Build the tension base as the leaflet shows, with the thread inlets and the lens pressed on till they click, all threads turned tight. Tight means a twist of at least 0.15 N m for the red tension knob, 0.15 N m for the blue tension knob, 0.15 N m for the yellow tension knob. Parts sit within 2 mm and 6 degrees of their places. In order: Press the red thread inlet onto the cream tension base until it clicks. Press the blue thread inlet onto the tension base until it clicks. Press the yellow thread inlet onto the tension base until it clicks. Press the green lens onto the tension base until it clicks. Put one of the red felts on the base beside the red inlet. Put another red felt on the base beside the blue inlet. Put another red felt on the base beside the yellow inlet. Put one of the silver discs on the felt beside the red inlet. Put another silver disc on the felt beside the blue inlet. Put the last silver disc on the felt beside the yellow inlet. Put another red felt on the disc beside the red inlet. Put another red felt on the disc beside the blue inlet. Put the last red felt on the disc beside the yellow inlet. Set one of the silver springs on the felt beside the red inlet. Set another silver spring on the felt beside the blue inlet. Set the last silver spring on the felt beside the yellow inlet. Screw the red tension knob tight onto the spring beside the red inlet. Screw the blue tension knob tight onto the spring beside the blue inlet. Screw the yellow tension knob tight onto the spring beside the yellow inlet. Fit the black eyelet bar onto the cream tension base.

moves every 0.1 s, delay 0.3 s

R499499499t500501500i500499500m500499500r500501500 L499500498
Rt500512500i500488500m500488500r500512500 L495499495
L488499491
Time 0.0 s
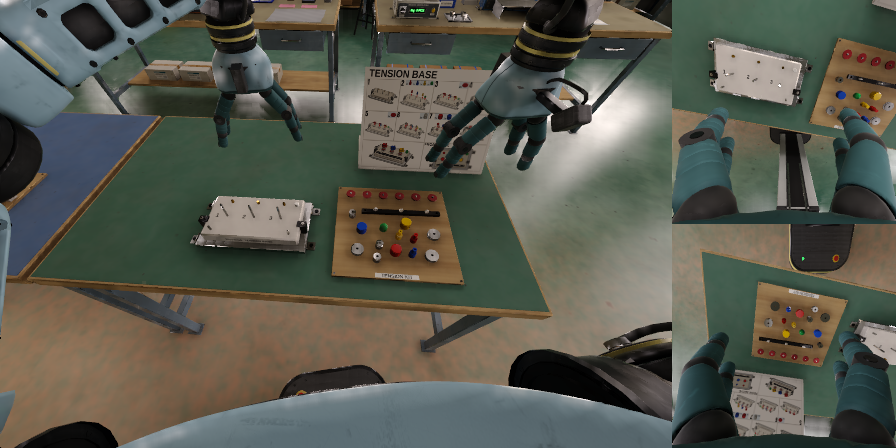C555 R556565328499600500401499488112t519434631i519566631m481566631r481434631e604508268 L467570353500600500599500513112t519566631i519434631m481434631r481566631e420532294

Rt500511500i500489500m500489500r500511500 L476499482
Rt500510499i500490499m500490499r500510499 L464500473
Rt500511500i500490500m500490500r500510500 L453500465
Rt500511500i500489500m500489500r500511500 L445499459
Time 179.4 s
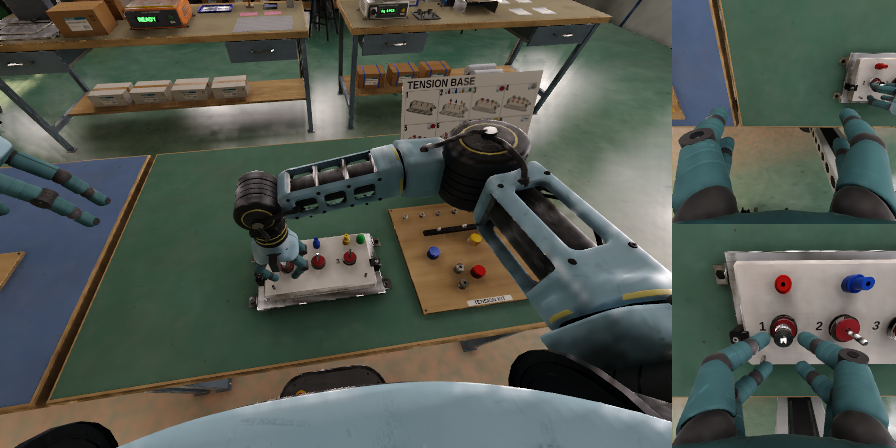C555 R473626311500600500599500514027t519478631i519522631m481521631r481479631e549558315 L401569305500600500599500513112t519566631i519434631m481434631r481566631e374547242

R552475495
R570494494
R576505494e571497492
R577513494
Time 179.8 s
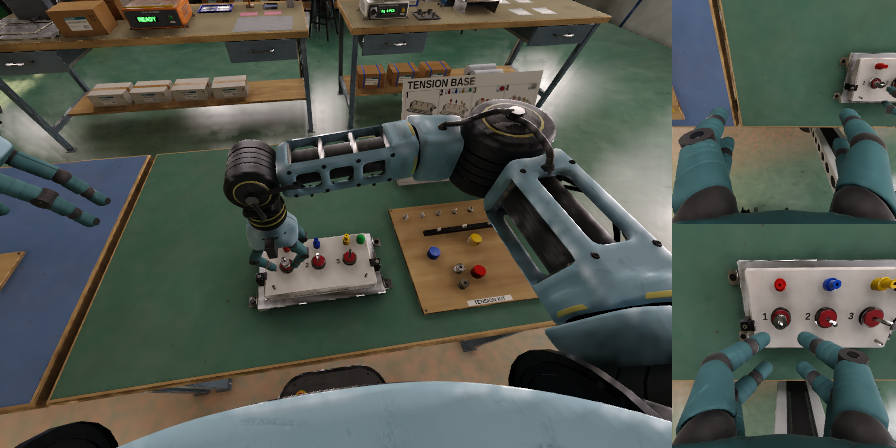C555 R476612311500600500599500514027t519478631i519522632m481522631r481479631e553551316 L401569305500600500599500513112t519566631i519434631m481434631r481566631e375547242

R576516493
R576518492
R576519492
R577519493
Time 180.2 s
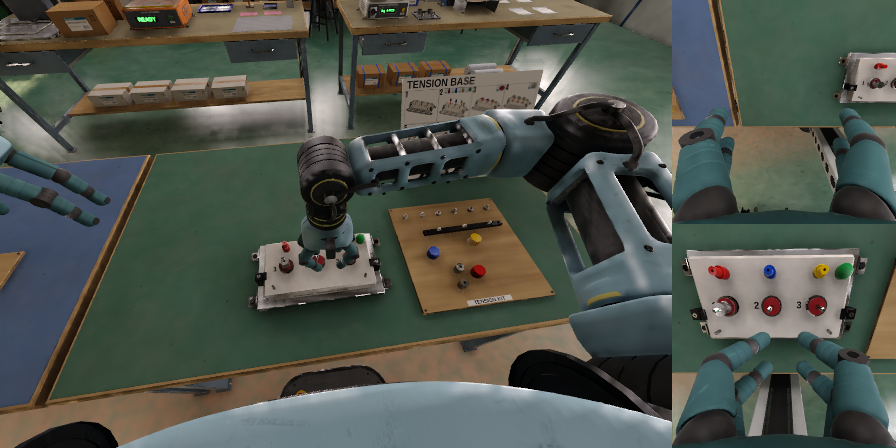C555 R500611310499600500599501514027t519478631i519522632m481522631r481479631e577550313 L401568305500600500599500513112t519566631i519434631m481434631r481566631e374547242

R577519493
R577519493
R576519492
R575519492
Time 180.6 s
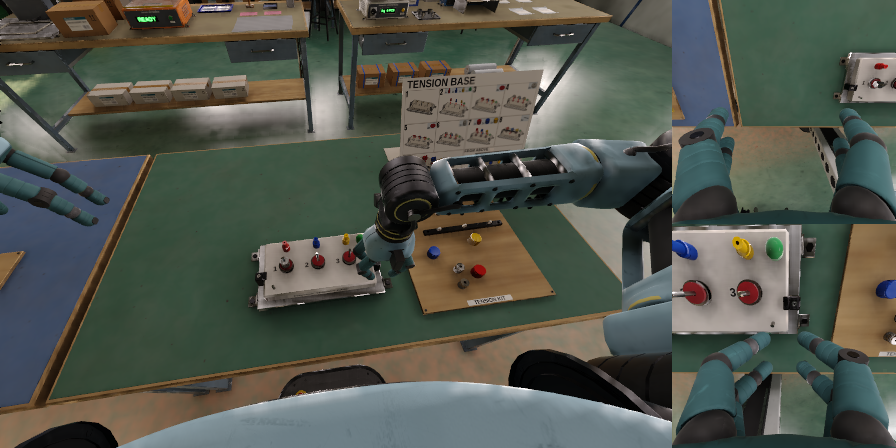C555 R526618308499600500599501514027t519478631i519522632m481522631r481479631e603553300 L401568305500600500599500513112t519566631i519434631m481434631r481566631e374547242

R574520493
R570522493
R562523494
R546521495
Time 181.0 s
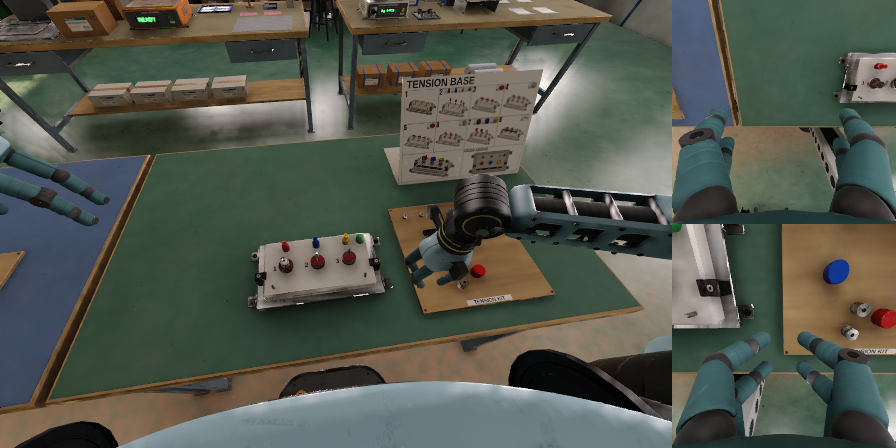C555 R553624306499600500599501514027t519478631i519522632m481522631r481479631e622556274 L401568305500600500599500513112t519566631i519434631m481434631r481566631e374547242

R530518496
R516512497
hold
R502501499
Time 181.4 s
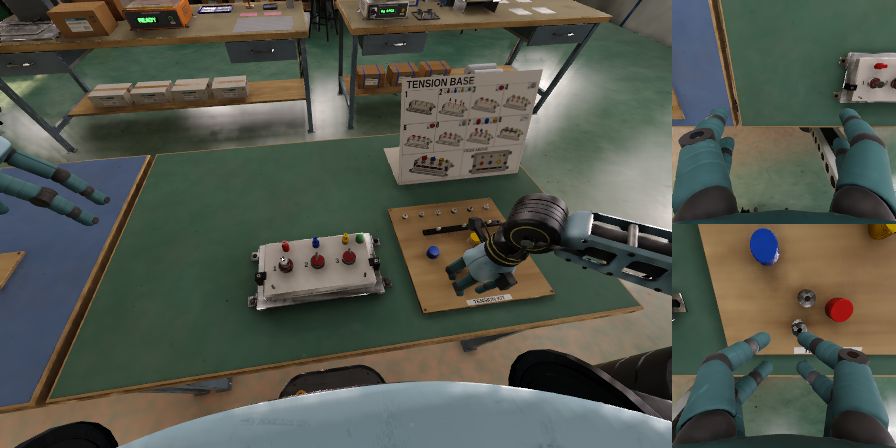C555 R574632305499600500599501514027t519478631i519522632m481522631r481479631e627556253 L401568305500600500599500513112t519566631i519434631m481434631r481566631e374547243

hold
hold
hold
hold
R499500499
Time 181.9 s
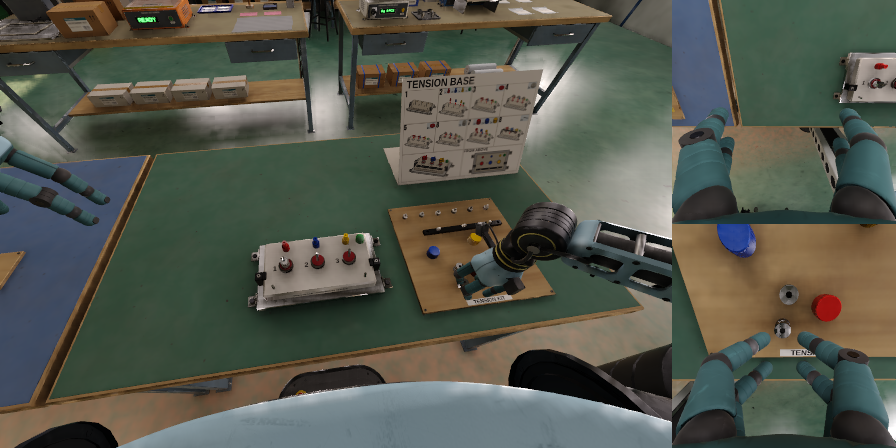C555 R578635304500600499599500514027t519478631i519522632m481522631r481479631e627556250 L401568305500600500599500513112t519566631i519434631m481434631r481566631e374547242

hold
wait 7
R499506500
R499512500501500500500
R499516500
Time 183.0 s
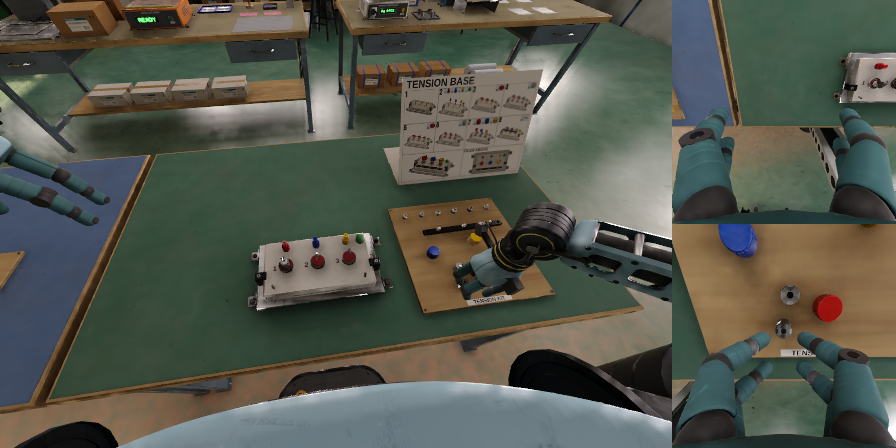C555 R578635304500600499599500514027t519478631i519522632m481522631r481479631e627556250 L401568305500600500599500513112t519566631i519434631m481434631r481566631e374547242

R500515499
R500510499
hold
R500501499
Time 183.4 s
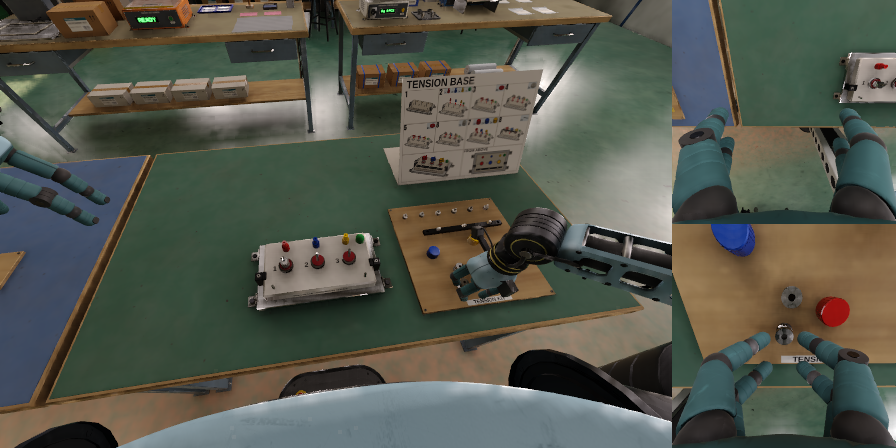C555 R578639304500600500599500514027t519478631i519522632m481522631r481479631e627556252 L401568305500600500599500513112t519566631i519434631m481434631r481566631e374547242

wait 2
Rt500506499i500494499m500495500r500505500
hold
Rt500506500i500494500
Ri500496500m500495500r500504500
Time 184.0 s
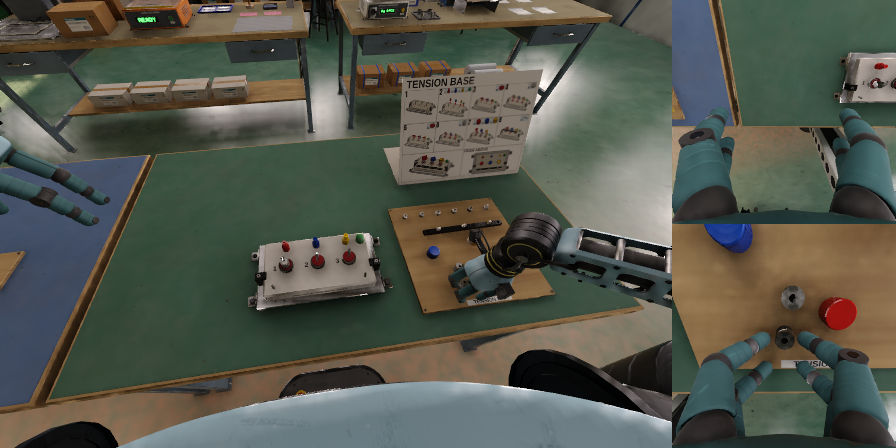C555 R578641304500600500599500514027t519478631i519522632m481522631r481479631e627556253 L401568305500600500599500513112t519566631i519434631m481434631r481566631e374547242

Rt500502499i500496499m500497499r500504499
Rt500505497i500491496m500493497r500508497
R499495499i500490496m500493497r500508497
R497487500t500506498i500490496m500493497r500507497
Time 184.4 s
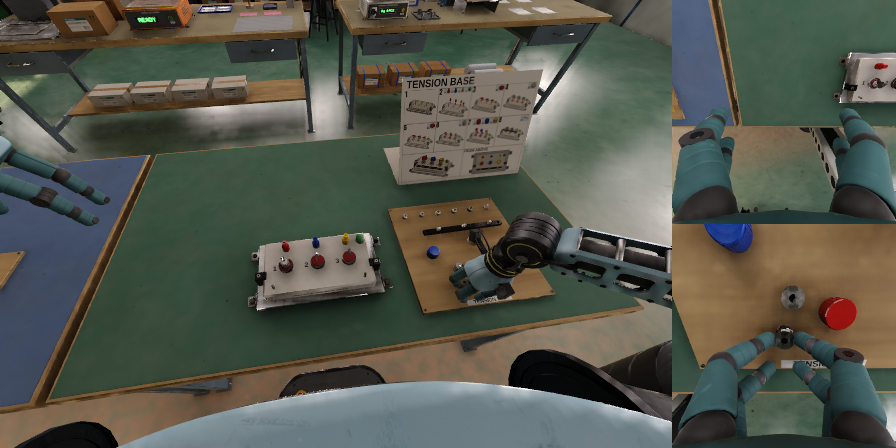C555 R578641304500600500599500514017t519484631i519517631m481517631r481483631e627556253 L401568305500600500599500513112t519566631i519434631m481434631r481566631e374547242

R487477501i500491497m500495499
R472471503
R454469504m500499500r500501500
R440471506e487500560
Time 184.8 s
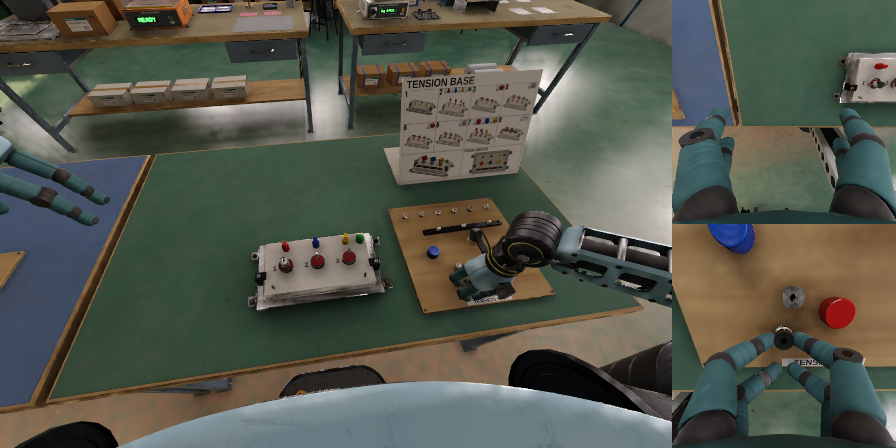C555 R577639304500600500599500514015t519485630i519515630m481510628r481491628e627556253 L401568305500600500599500513112t519566631i519434631m481434631r481566631e374547242

R432475507e477497574
R429478508e465493580
R428480507e456491578
R427480507
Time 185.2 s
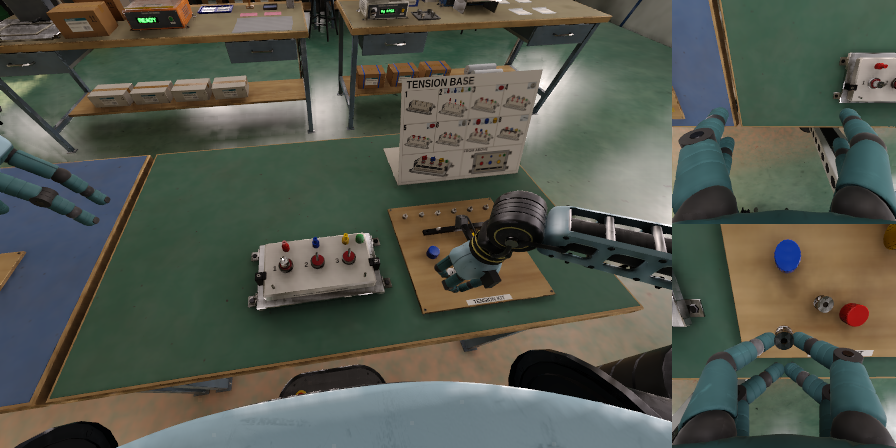C555 R563629306500600500599500514014t519485630i519515631m481508628r481493628e625557264 L401568305500600500599500513112t519566631i519434631m481434631r481566631e374547243

R426480507
R426481507
R426481507
R425483507e429492538
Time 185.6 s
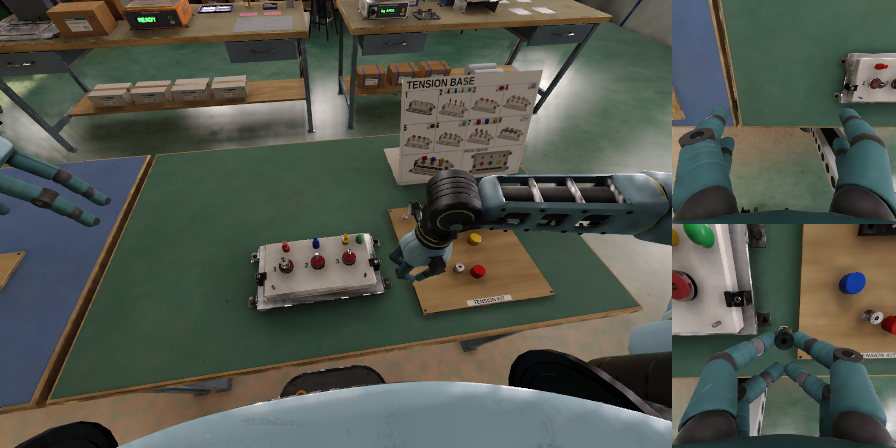C555 R538622309501600500599499514014t519485630i519515631m481508628r481493628e611554291 L401569305500600500599500512112t519566631i519434631m481434631r481566631e374547242

R428487507e429494529
R433494507e435496520
R448504505e448503512 Le500500501
R467512504
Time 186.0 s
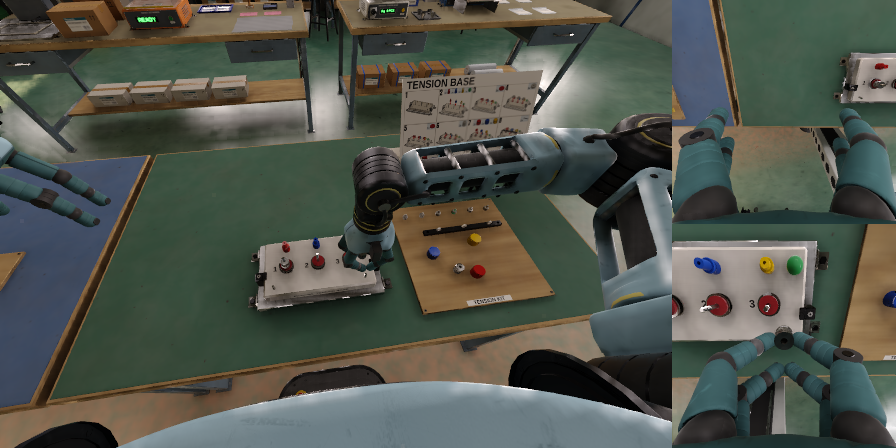C555 R512615312501600500599499514014t519485630i519515631m481508628r481493628e588552309 L401569305500600500599500512112t519566631i519434631m481434631r481566631e374547242

R484513502
R495510501
hold
hold
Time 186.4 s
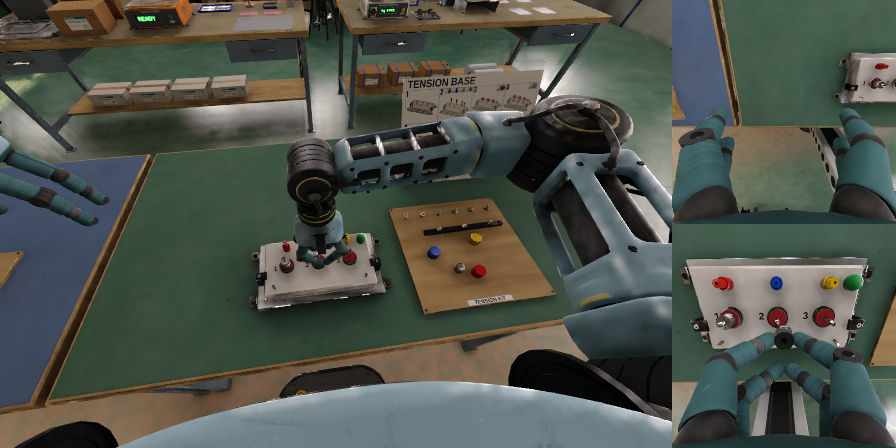C555 R493615314501600500599499514014t519485630i519515631m481508628r481493628e569551315 L401569305500600500599500513112t519566631i519434631m481434631r481566631e375547242

hold
hold
hold
hold
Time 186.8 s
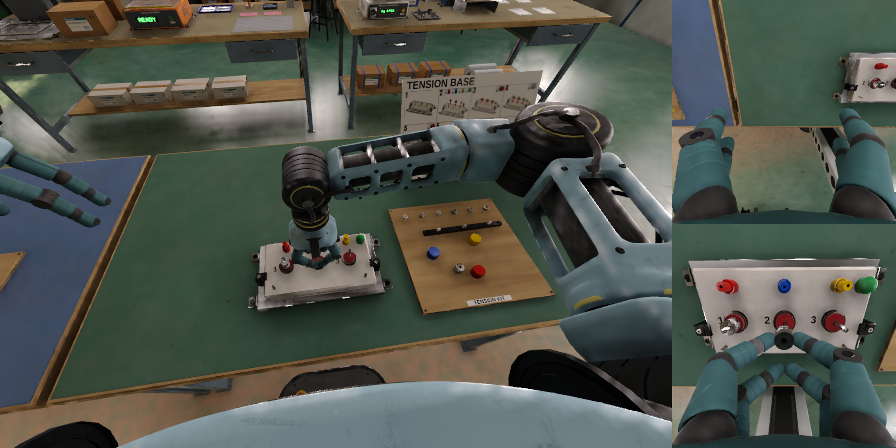C555 R491618314500600500599500514014t519485630i519515631m481508628r481493628e567553315 L401569305500600500599500512112t519566631i519434631m481434631r481566631e374547242

hold
hold
R502499499
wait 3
R502503499
R502506499
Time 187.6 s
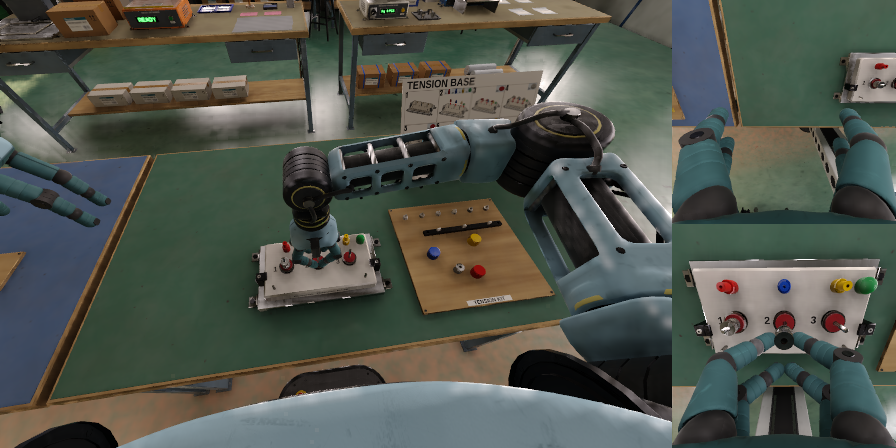C555 R491618314500600500599500514014t519485630i519515631m481508628r481493628e567553315 L401569305500600500599500513112t519566631i519434631m481434631r481566631e374547242

R502508499
R501508499
R501512499
R501516499
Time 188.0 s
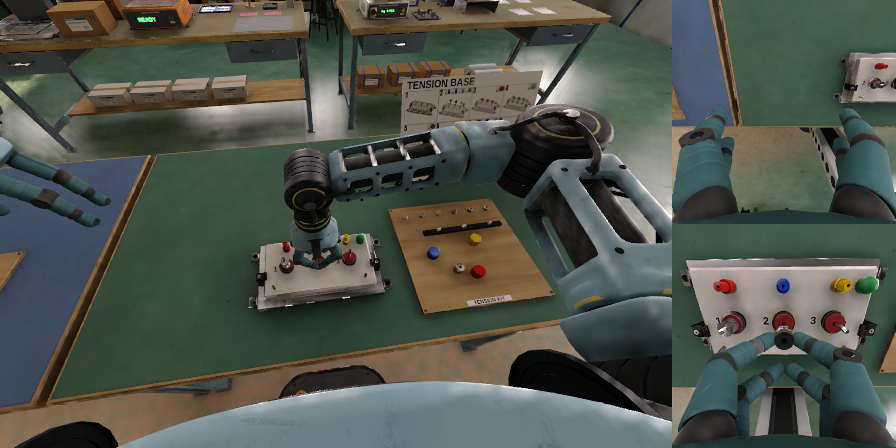C555 R491619314500600500599500514014t519485630i519515631m481508628r481493628e567553315 L401569305500600500599500513112t519566631i519434631m481434631r481566631e374547242

R501518499
R501517499
R501511499
R501505499500500500500
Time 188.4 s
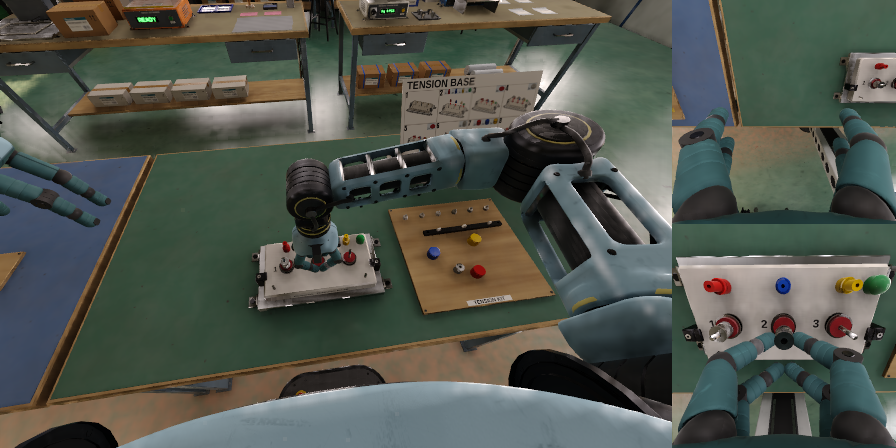C555 R491624314500600500599500514014t519485630i519515631m481508628r481493628e567555315 L401569305500600500599500513112t519566631i519434631m481434631r481566631e374547242

hold
hold
R501498499t500504499i500493498
R501496499t500501500i500498499
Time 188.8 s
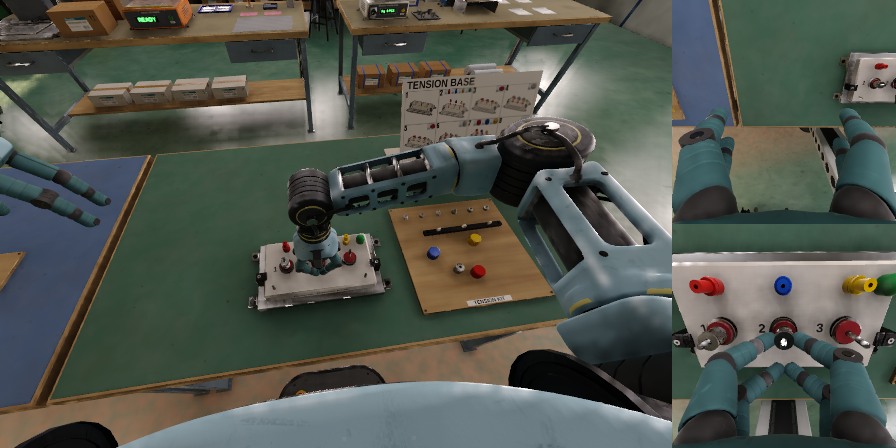C555 R491628314500600500599500514014t519485630i519515631m481508628r481493628e567557315 L401569305500600500599500513112t519566631i519434631m481434631r481566631e374547242

Rt500499500i500501500m500501500r500499500
Rt500497500i500503500m500503500r500497500
Rt500495500i500505500m500505501r500494501
hold
Ri500503500m500507501r500492501
